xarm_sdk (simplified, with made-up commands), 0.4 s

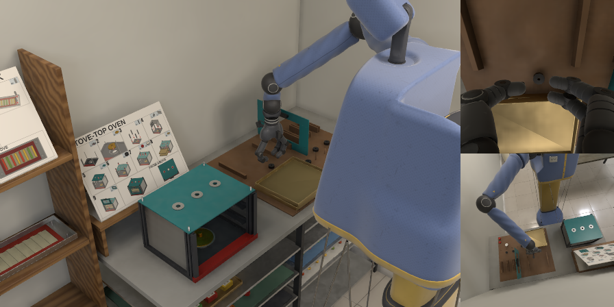R 774 -386 62, 0 0 -100, -10 -99 0, 39, tips 0 -31 158, 15 30 160, -15 30 160. Base. Camera -581 1253 1440, 59 -60 -54, -72 -69 -2
arm.set_servo_cartesian([774.2, -386.5, 62.4, 179.9, -0.1, -5.8])
arm.set_gripper_position(216)
arm.move_thumb(0.0, -31.4, 158.4)
arm.move_index(15.2, 29.8, 159.9)
arm.move_middle(-15.2, 29.9, 160.2)
base.move(0.0, 0.0, 0.0)

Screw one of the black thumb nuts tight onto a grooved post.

arm.set_servo_cartesian([772.8, -387.3, 43.1, 180.0, -0.1, -5.6])
arm.set_gripper_position(213)
arm.move_thumb(0.0, -31.6, 158.8)
arm.move_index(15.2, 30.3, 160.7)
arm.move_middle(-15.2, 29.6, 160.3)
